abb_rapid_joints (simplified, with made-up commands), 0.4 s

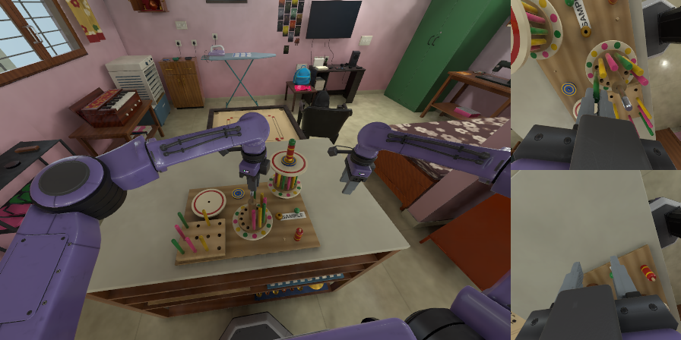R joints 148 61 23 101 -41 -88 157, 486 -399 183, 0 0 -100, -94 34 0, 48. L joints 107 5 82 76 -38 -108 -18, 495 -59 230, 0 1 -100, -86 52 0, 11. Torso joints 781. Base. Camera 131 -13 661, 71 -10 -70, -14 -99 0
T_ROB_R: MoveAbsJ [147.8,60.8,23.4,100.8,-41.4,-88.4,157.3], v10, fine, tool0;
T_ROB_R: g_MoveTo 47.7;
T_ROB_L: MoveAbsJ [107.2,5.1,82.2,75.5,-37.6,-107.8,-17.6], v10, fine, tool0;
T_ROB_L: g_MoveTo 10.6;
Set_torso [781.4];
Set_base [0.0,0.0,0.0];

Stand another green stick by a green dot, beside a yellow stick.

T_ROB_R: MoveAbsJ [147.9,60.9,23.4,100.8,-41.4,-88.4,157.2], v10, fine, tool0;
T_ROB_L: MoveAbsJ [106.8,3.9,81.9,75.5,-38.3,-106.4,-17.2], v30, fine, tool0;
T_ROB_L: g_MoveTo 0.0;
